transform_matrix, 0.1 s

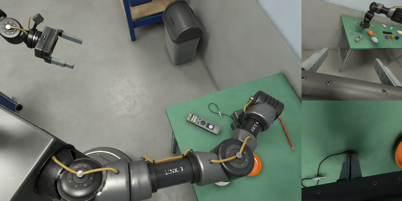R 528 -588 12, 0 0 -100, -74 -68 0, 1. L 419 72 326, 31 -84 -45, -91 -40 11, 110. Camera 127 -450 965, 35 25 -90, 47 -88 -7
right matrix: 0.675 -0.738 -0.002 0.528 -0.738 -0.675 -0.002 -0.588 0.000 0.003 -1.000 0.012; gripper: 0.001
left matrix: 0.271 -0.912 0.309 0.419 -0.377 -0.396 -0.837 0.072 0.886 0.111 -0.451 0.326; gripper: 0.110

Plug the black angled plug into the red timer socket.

right matrix: 0.678 -0.735 0.003 0.529 -0.735 -0.678 -0.003 -0.588 0.004 0.000 -1.000 0.030; gripper: 0.000
left matrix: 0.287 -0.909 0.300 0.423 -0.377 -0.396 -0.837 0.067 0.880 0.127 -0.457 0.326; gripper: 0.098
